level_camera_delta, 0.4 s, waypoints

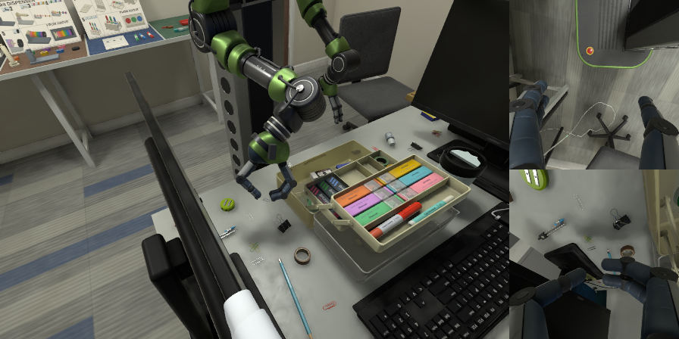R -5 456 393, -12 87 -47, 98 17 6, 19, tips 0 -19 129, 12 18 130, -12 18 130. L 258 595 974, 1 100 -6, -58 6 81, 126, tips 0 75 145, 12 -74 147, -12 -74 147. Base. Camera 1328, -4 68 73, 100 6 0

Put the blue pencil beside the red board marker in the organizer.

R541571388523478495501t500500500i500500500m500500500 L500500500 B500500500
